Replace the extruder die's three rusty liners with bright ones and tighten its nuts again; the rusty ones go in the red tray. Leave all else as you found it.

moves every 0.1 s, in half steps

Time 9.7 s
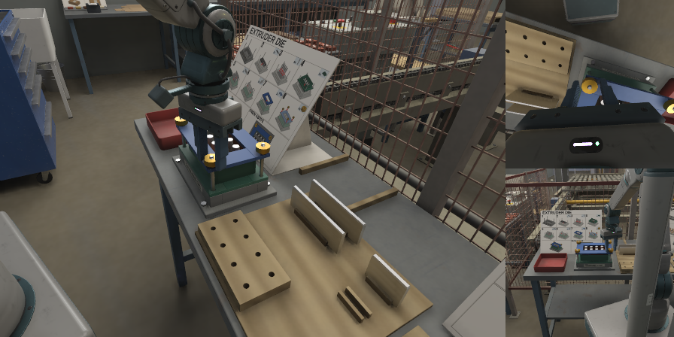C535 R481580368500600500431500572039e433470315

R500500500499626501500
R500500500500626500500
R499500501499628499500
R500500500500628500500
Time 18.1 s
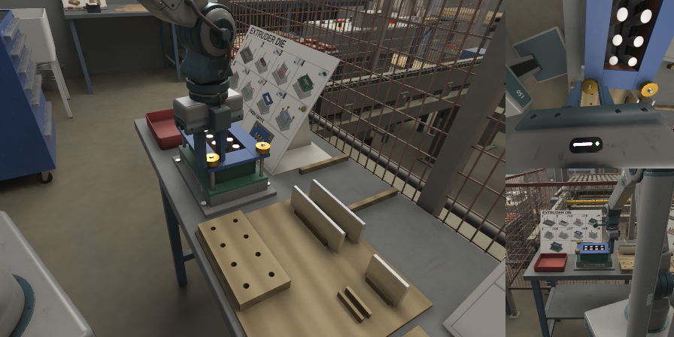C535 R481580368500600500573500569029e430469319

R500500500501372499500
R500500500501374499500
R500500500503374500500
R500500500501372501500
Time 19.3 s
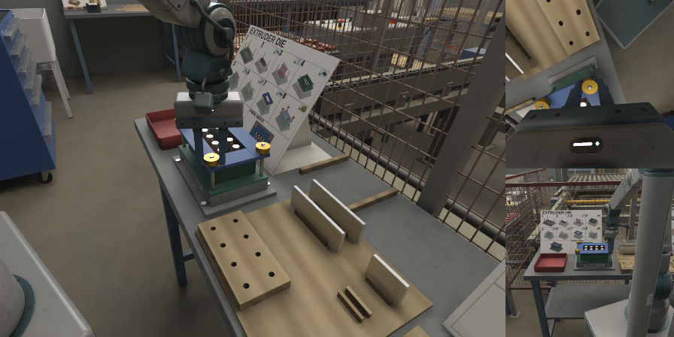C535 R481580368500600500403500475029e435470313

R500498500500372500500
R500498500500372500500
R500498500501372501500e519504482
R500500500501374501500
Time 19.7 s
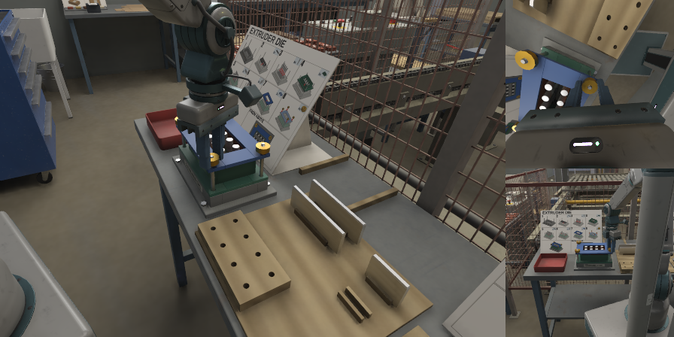C535 R481580368500600500457500410029e438470310

R500500500503372500500
R500500500503372500500
R500500500503380500500
R500500500501422501500
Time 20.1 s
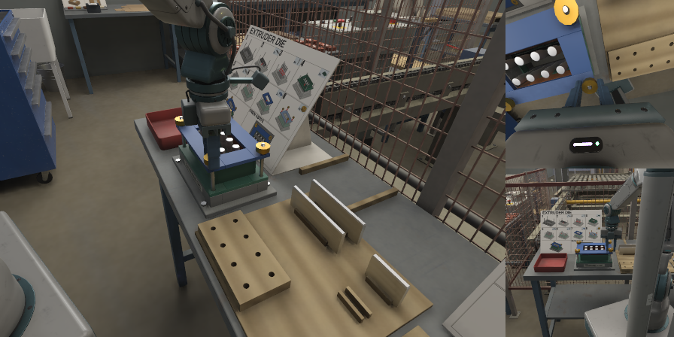C535 R481580368500600500541500409029e442471307

R500500500501468501500
hold
hold
R500500500500548500514
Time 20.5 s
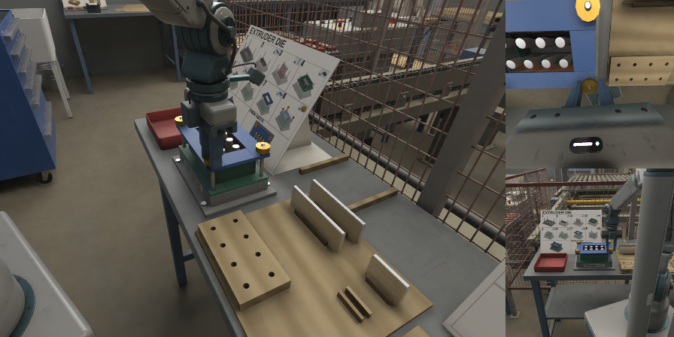C535 R481580368500600500554500416029e442472306

R500500500500598500510
R499500501500626500500
R499500501500628500500
R500500500500626500500
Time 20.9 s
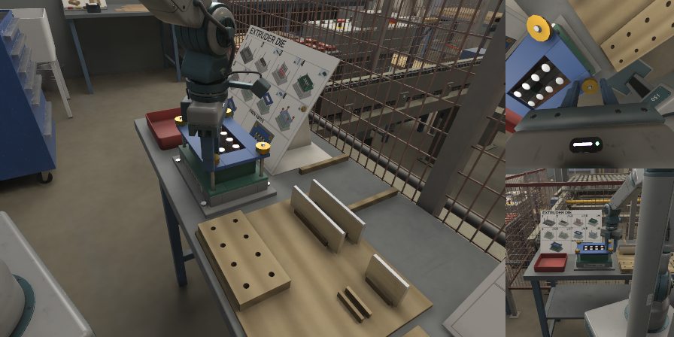C535 R481580368500600500482500402039e439471310

R500498500500626500500
R500498500500626500500
R500500500499628501500
R500500500499628501500
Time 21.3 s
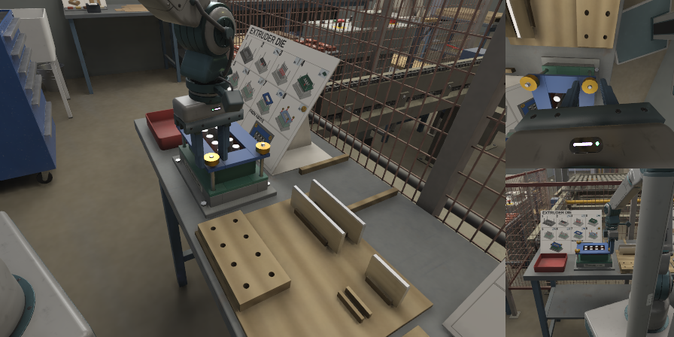C535 R481580368500600501413500451039e436470312

R500500500499628501500
R500500500499626499500
R500500500497626500500
R500500500499628501500
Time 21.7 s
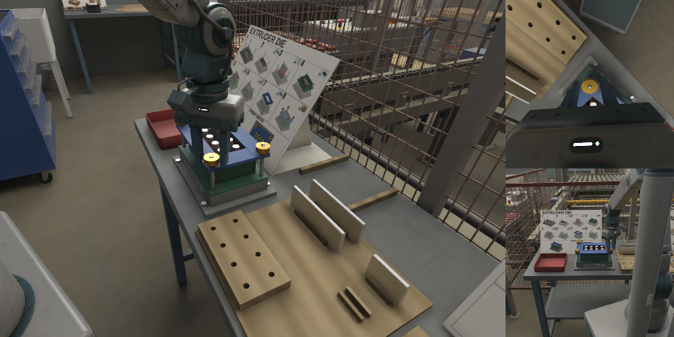C535 R481580368500600500407500536039e433470315

R500500500500628500500
R500500500500628500500
R500500500499626501500
R500500500499628501500e497500503
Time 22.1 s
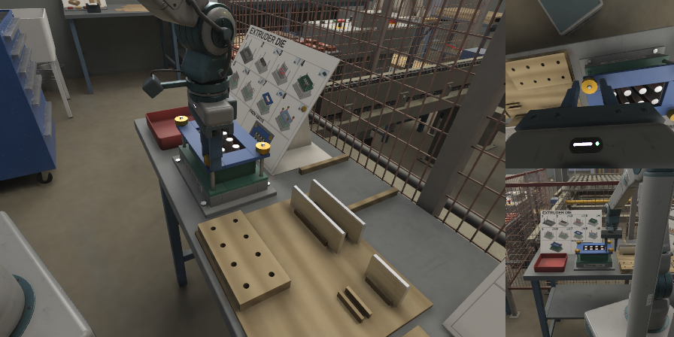C535 R481580368500600501468499595039e432470317

R500500500497628500500
R500500497499628499500
R500500500500626500500
R500500500500626500500
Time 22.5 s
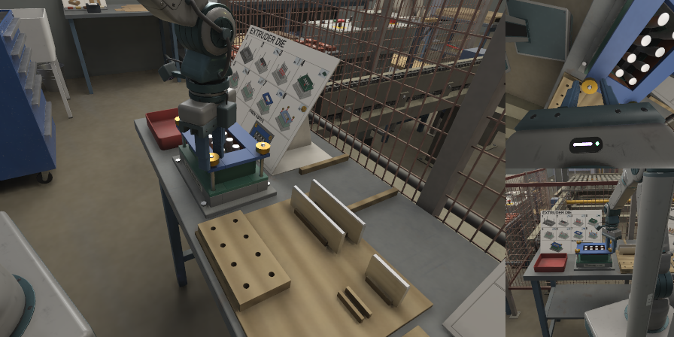C535 R481580368500600500553500585039e430470318

R500500500500628500500
R500500500499628501500
R500500500499628501500
R500500500499626499500
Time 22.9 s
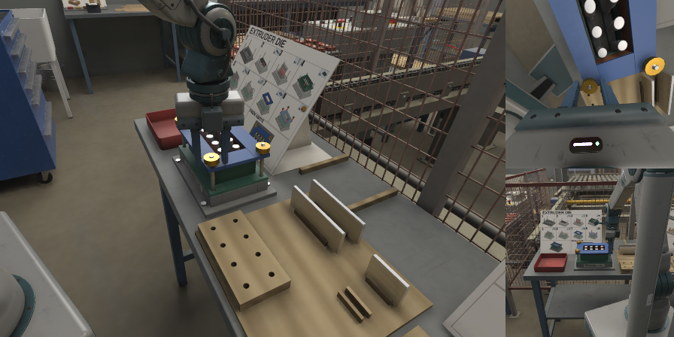C535 R481580368499600500599501514039e429470319

R500500500499618499500
R499498501500578500500
R500500500500534500500
R500500500
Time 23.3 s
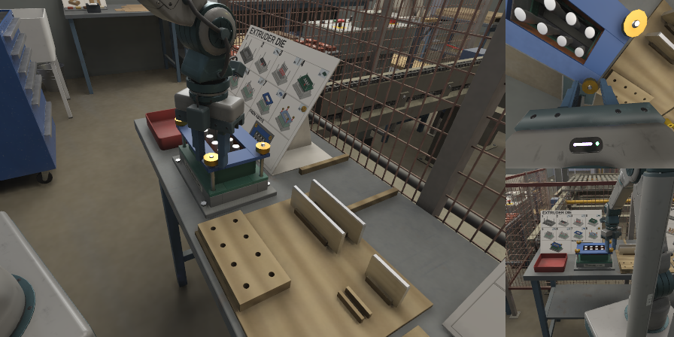C535 R481580368500600501591500458039e427470321

hold
hold
R500500500500450500479
R500500500500402500500
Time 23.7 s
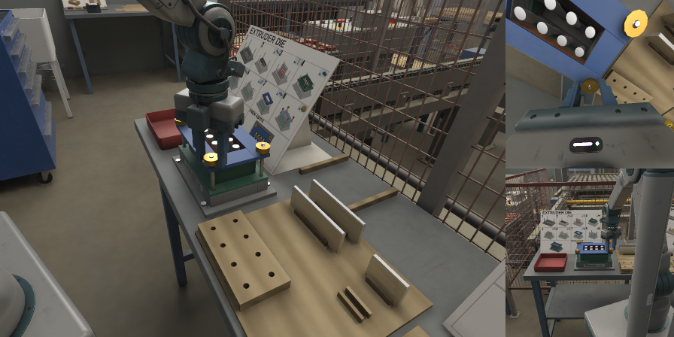C535 R481580368500600500594500467028e428469320

R500500500501374501500
R500500500501372501500
R500500500501372499500
R500500500501372499500
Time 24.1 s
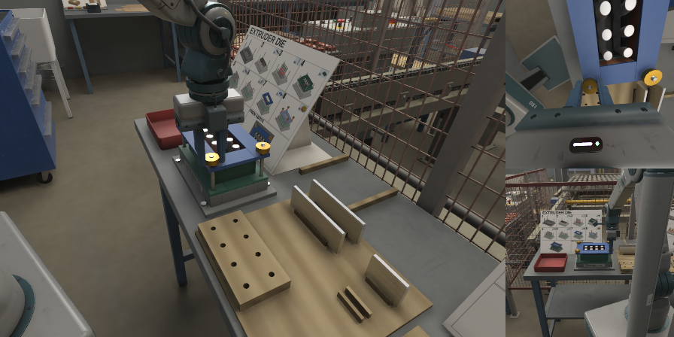C535 R481580368500600500586500551027e429469319

R500500500501374501500
R500500500501374501500
R500500500503372500500e513500488
R501500501503372500500
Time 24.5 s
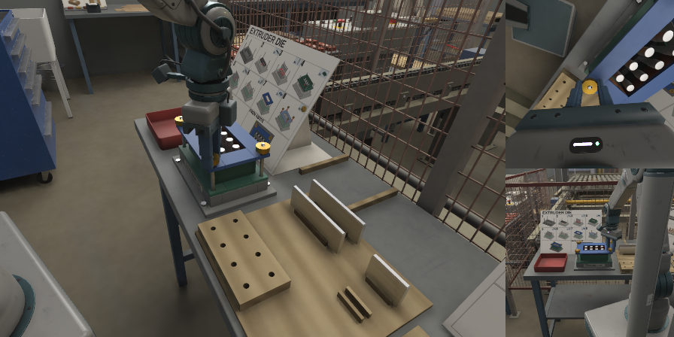C535 R481580368500600500515500599027e431469317

R501500501503372500500
R501500501501372499500
R501500501503374500500
R501500501503374500500
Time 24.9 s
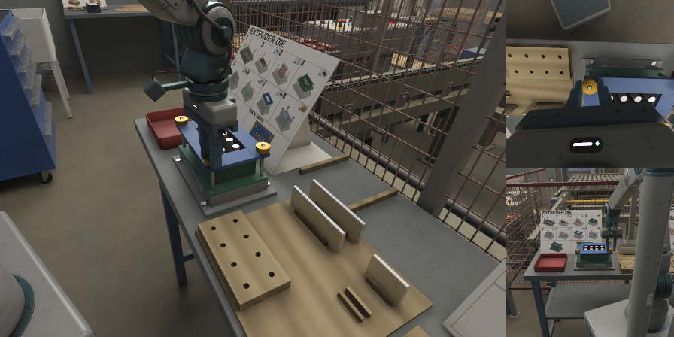C535 R481580368500600500434500575027e433470315

R501500501503372500500
R501500501503372500500
R501500501503372500500
R500500503501372501500
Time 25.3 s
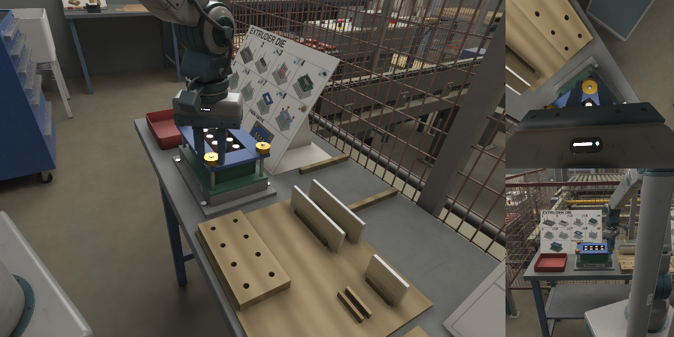C535 R481580368500600500400500497027e434470314

R500500503501372501500e517504483
R500500503501374501500
R499500501501374501500
R499500501501372501500
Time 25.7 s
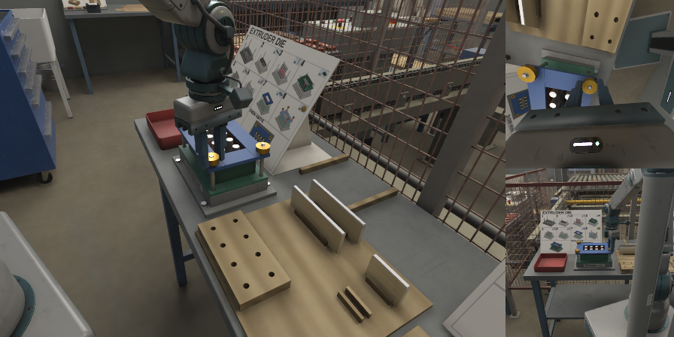C535 R481580368501600500438500421027e437470311

R499500501501372501500
R499500501501372501500
R499500501501372501500
R500500500501380501500
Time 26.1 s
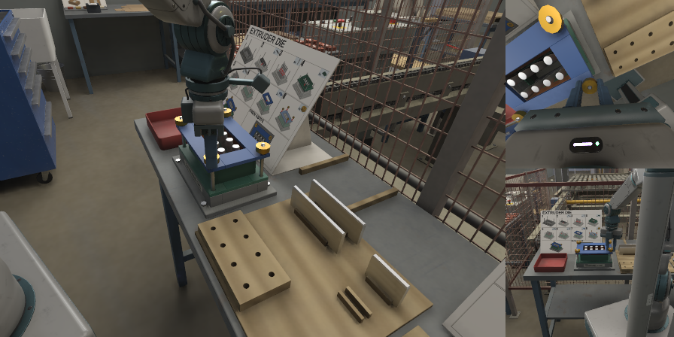C535 R481580368501600500521500402027e440471308

R500500500501422501500
R500500500501468501500
hold
hold
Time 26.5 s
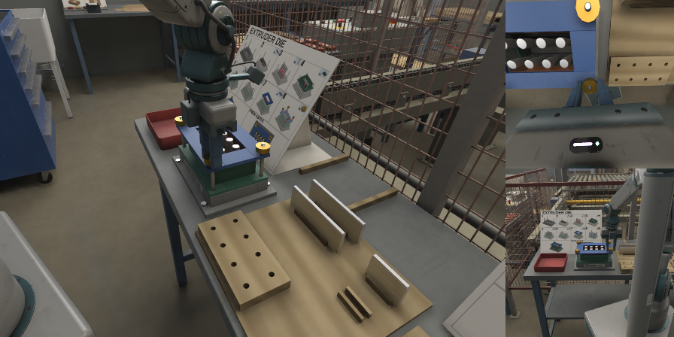C535 R481580368501600500553500416027e441471307

R500500500500548503515
R500500500500598503512
R499500501500626500500
R499500499500628500500
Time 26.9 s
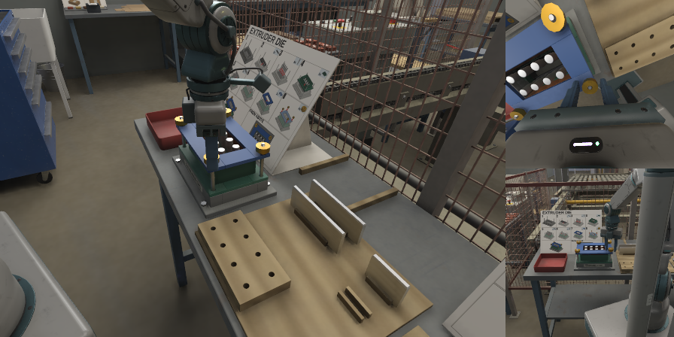C535 R481580368500600500504500400039e439471309

R499500499500626500500
R500500500499626501500
R500500500499626501500
R501500501497628500500
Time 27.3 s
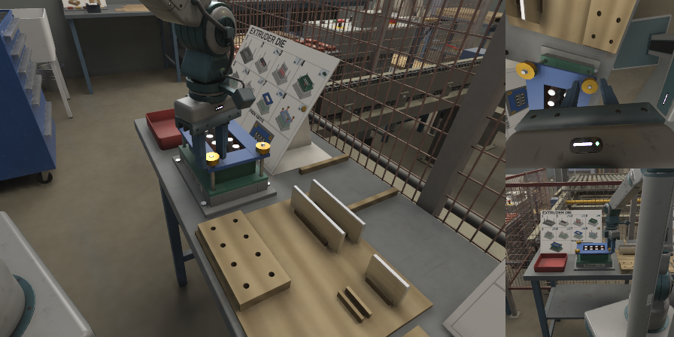C535 R481580368500600501426500433039e436470312

R500500500499628499500
R500498500499628499500
R500498500500628500500
R500500500500626500500
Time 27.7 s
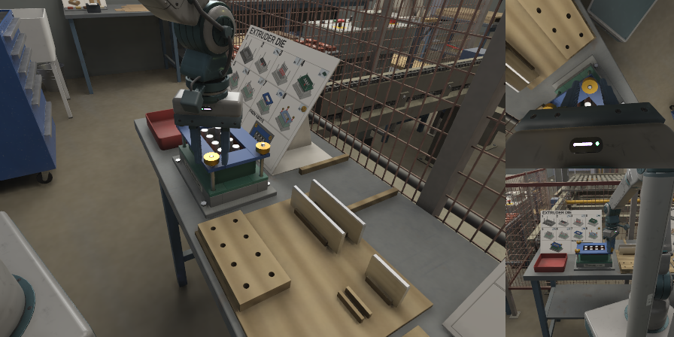C535 R481579368500600500401500515039e433470314

R500502500499626501500
R499500499499628501500
R500500500499628501500
R500500500500626500500
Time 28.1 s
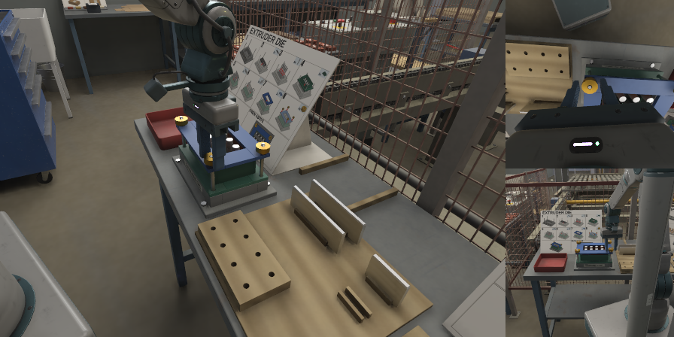C535 R481579368500600500448500586039e432470316

R500500500500626500500e497498503
R500500500499628499500
R501500499499628501500
R500500500499628501500
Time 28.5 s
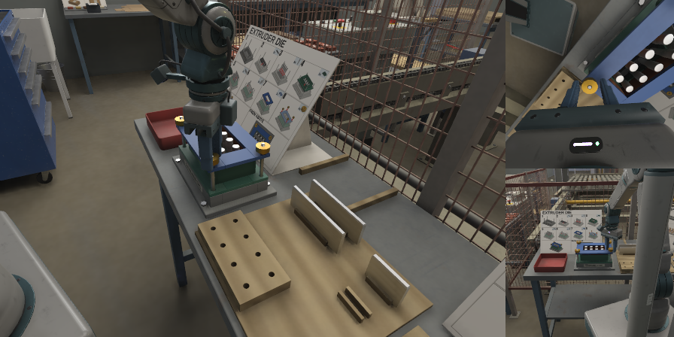C535 R481580368500600500533500594039e431469317

R500500500500628500500
R500500500499626499500
R500500500500626500500
R500498500499628501500
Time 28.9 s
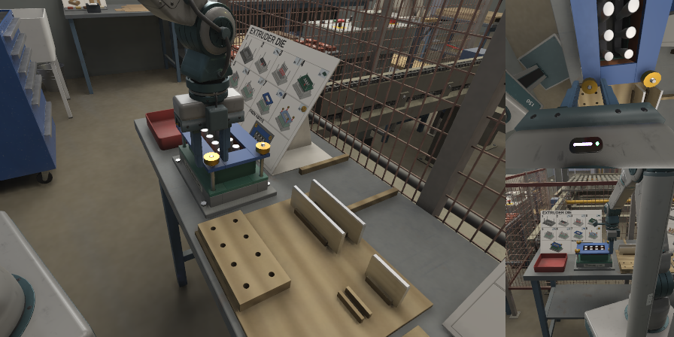C535 R481580368500600500594500535039e429469319

R500500500499628501500
R499500501497618500500
R499500501499578499500
R500500500500534500500
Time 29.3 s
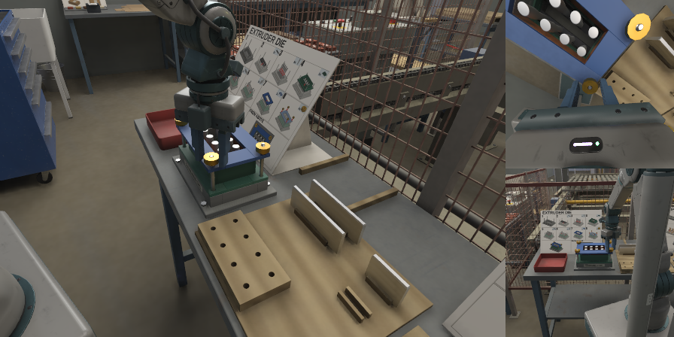C535 R481580369500600500592500461039e428469321

hold
R501500499
hold
R500500500500474500479
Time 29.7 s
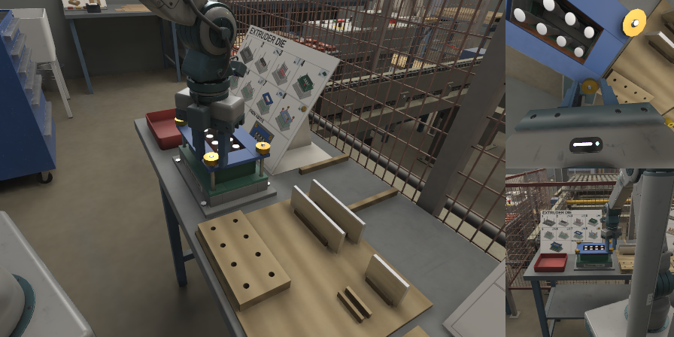C535 R481580368500600500591501458039e428469321

R500500500501432499500
R500500500501398499500
R500500500501386499500
R500498500500384500500
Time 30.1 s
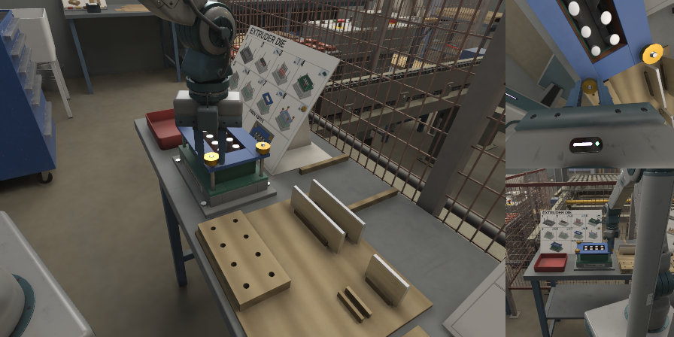C535 R481580368500600500599500515027e428469320

R500498500501382499500
R500498500501382499500
R500496500501384501500
R500496500501384501500
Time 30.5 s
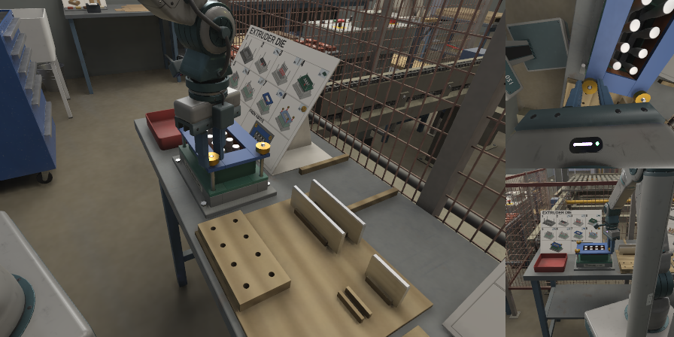C535 R481579368500600500557500582027e430469318

R500496500503382500500e510500485
R500494500501382499500
R501494501503384500500
R501494501503384500500
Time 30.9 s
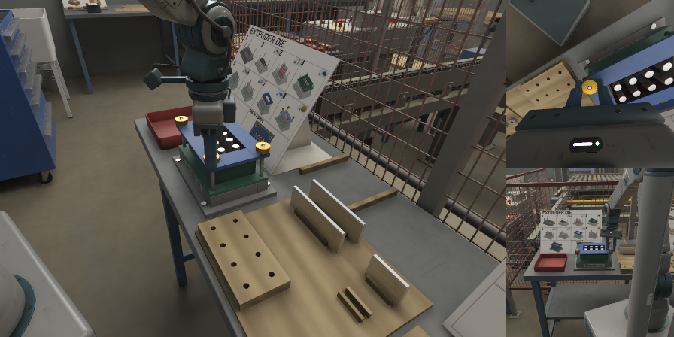C535 R481579368500600500480500598027e431469316

R501492501503382500500
R501492501503382500500
R501492501503384500500
R501492501503384500500
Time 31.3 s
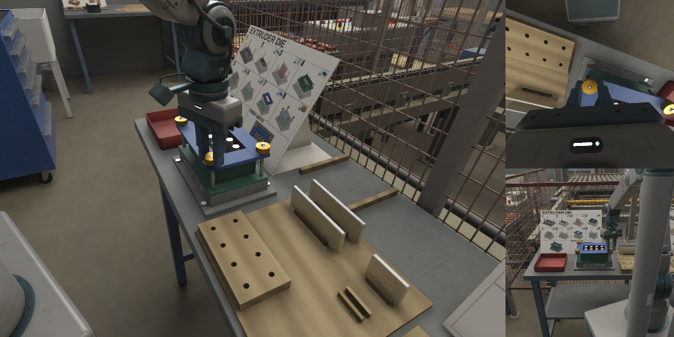C535 R481579368500600500416500554027e433470315

R501492501503382500500
R501492501503382500500
R501492501503384500500
R500500500500408500500
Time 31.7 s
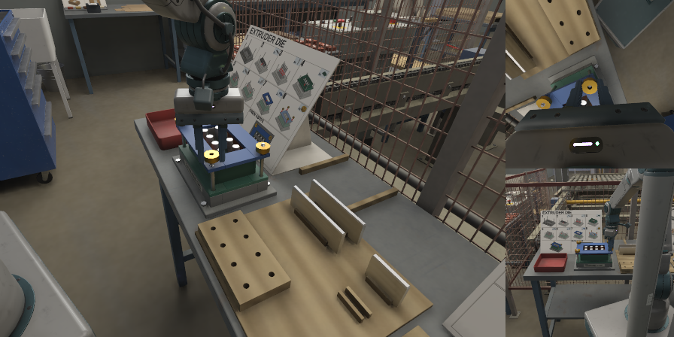C535 R481578368500600501403500476027e434469313

R500502500500450500500
hold
hold
hold
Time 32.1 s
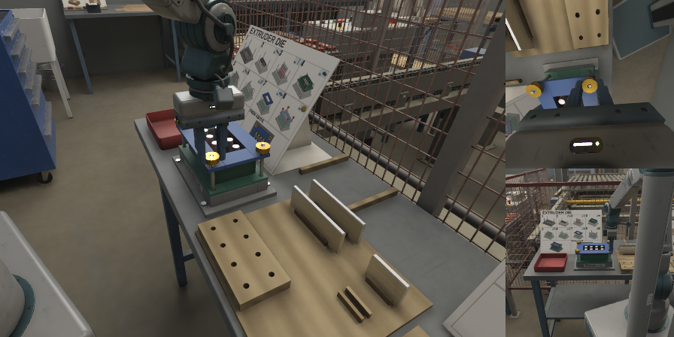C535 R481579368500600501410500455027e435470312

R500480500
R503462497500504500500
R515448486500526500500
R532456470500550500500
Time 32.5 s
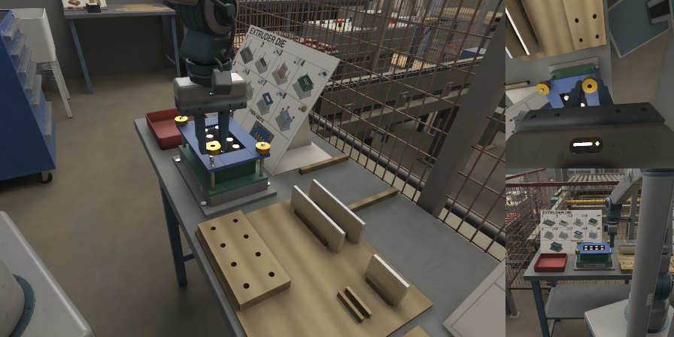C535 R483571367500600501406500466027e431468311

R558486445500568500500
R577522427500574500500
R589548416499576501500
R590554415499574501500e563520490
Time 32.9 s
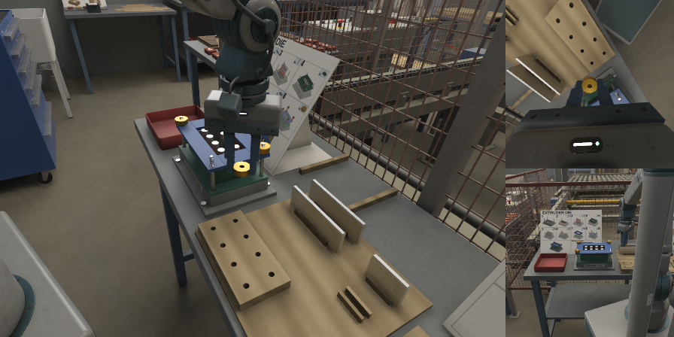C535 R498576352499600501401499516027e436469309

R590554415499572499500
R590552415499572499500
R589552416499572499500
R586552419500570500500
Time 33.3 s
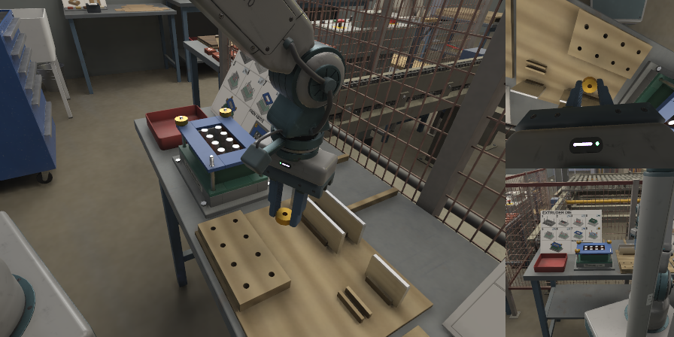C535 R516587335500600500421500561027e449475307

R577552427500566500500
R565552438500558500500
R541546461499544499500
R520536481499530499500
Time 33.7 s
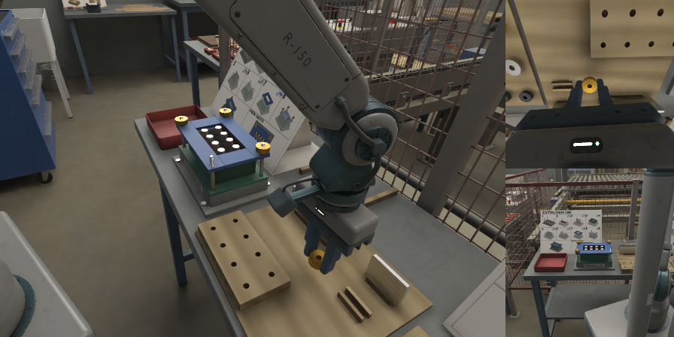C535 R527597324500600501448499586027e461481307

R504518496
R500506500500504500500
hold
hold
R500512500
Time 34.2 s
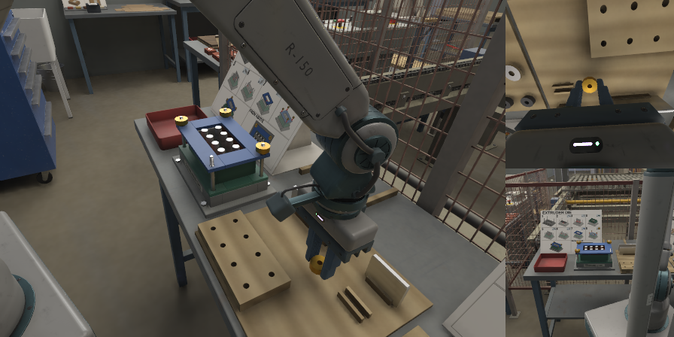C535 R527598324500600500452500588027e462483308

R500526500
R500534500
R499530501
R500524500
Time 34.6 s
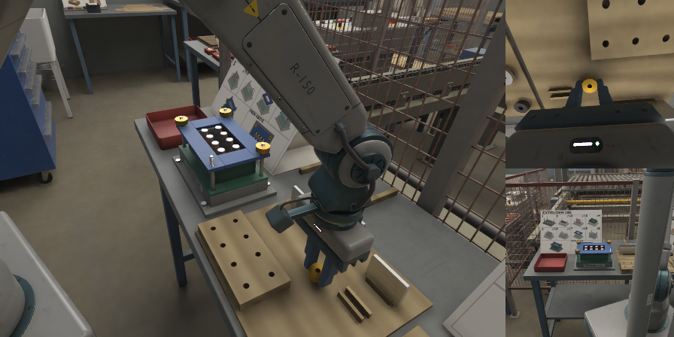C535 R527604324500600500452499588027e465485308

R500518500
R500510500
hold
hold
R501500501
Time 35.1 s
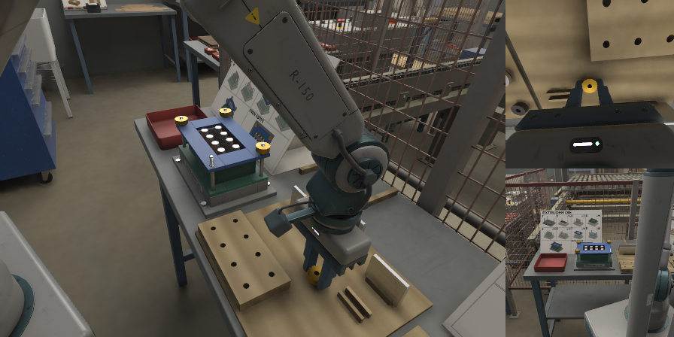C535 R527605324500600500452500588027e466485308

hold
hold
hold
R499502499500500500515
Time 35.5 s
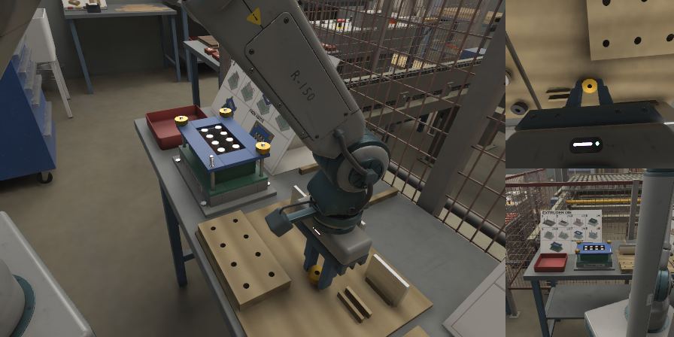C535 R528605324500600500452500587027e466485308

hold
hold
hold
R501498501
R500488500500506500500
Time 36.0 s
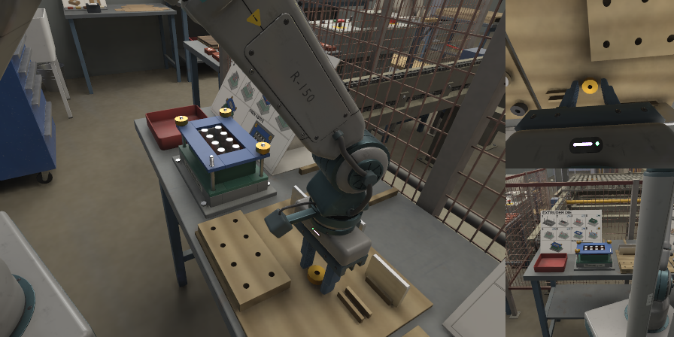C535 R527605324500600500452500588042e466485308

R500474500500514500500
R496446504500528500500
R493416515500544500500
R483400538500558500500
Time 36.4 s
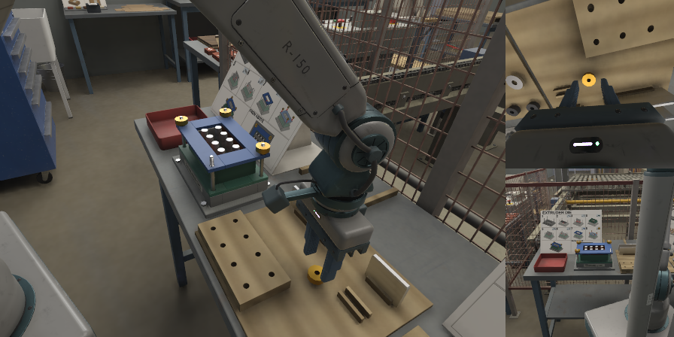C535 R527595325500600501468499595042e460481309

R473402562499568501504
R461424587499568501500
R453446605499566501497
R447466613499562501500
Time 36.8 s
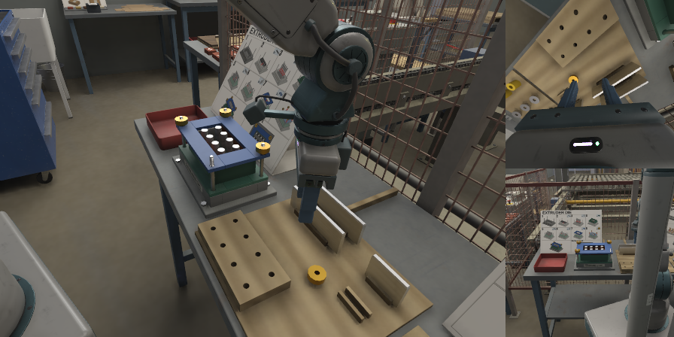C535 R520579341500600500514500599043e448476316

R447472616499560501500
R446474617500558500500
R447472616500560500500
R447474616500560500500
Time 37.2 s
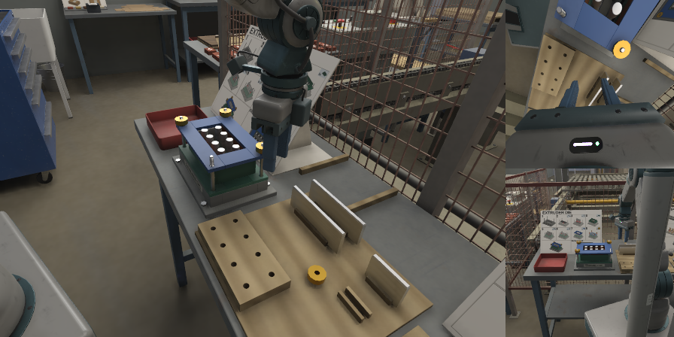C535 R509574364500600500552500585043e441475324

R449476617500560500504
R447476619500558500500
R447474619501558501500
R447474619501558501500
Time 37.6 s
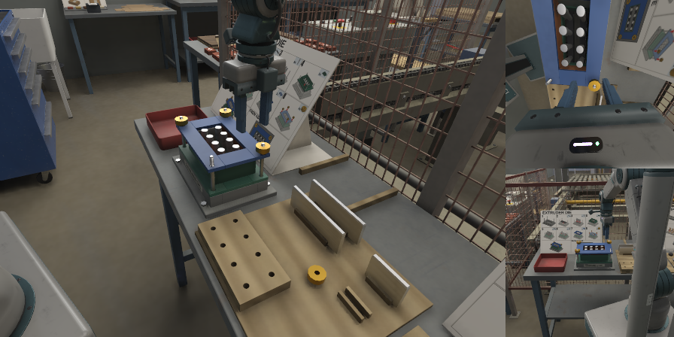C535 R499569388500600500582500558047e437477334

R449474617500560500500
R447480616500562500500
R447488616500566500500
R455512601500566500503
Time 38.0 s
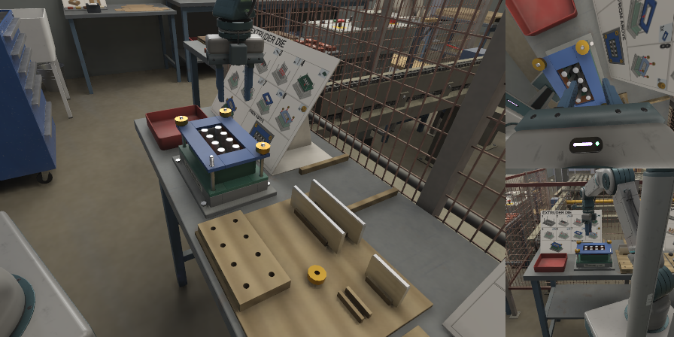C535 R488564411500600500598500518047e434482346

R465540580500566500500
R480554546500552500496
R492546521500534500500
R498528504500516500500
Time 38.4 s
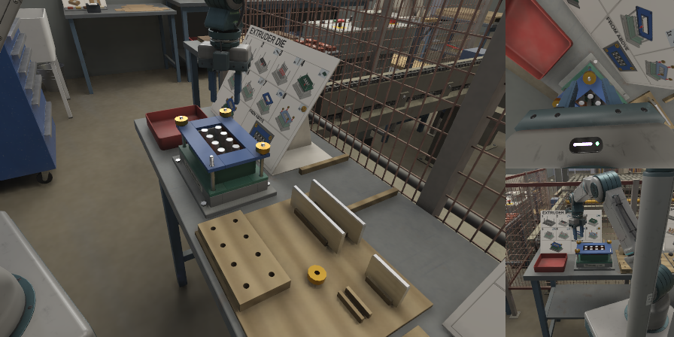C535 R483573423500600500598500483046e432488356

hold
hold
hold
hold
hold
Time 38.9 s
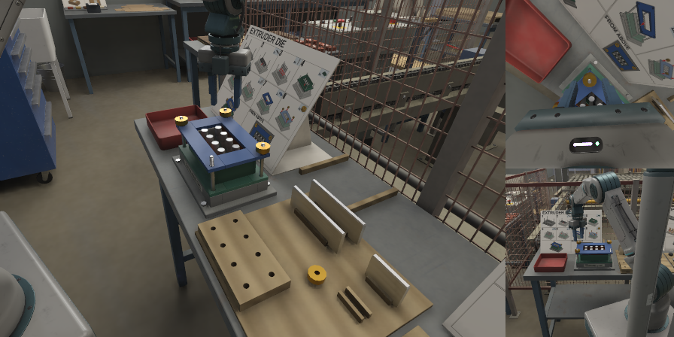C535 R483574423500600500598500480046e432488356

R499514499500502500500
R499528499e507504502
R499536499
R501530501
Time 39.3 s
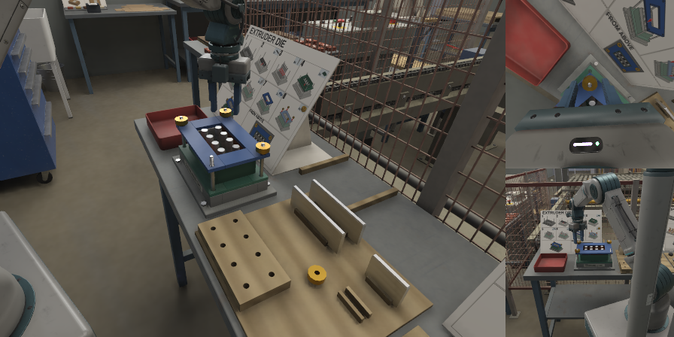C535 R483579423500600500598500479046e433489357

R500518500
hold
hold
hold
R500500500500452500472
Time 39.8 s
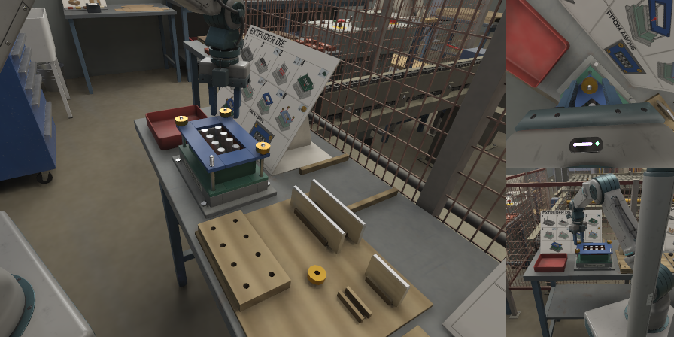C535 R483581423500600500598500479046e433490357

R500500500500404500500
R500500500503376500500
R500500500503374500500
R500500500501372501500
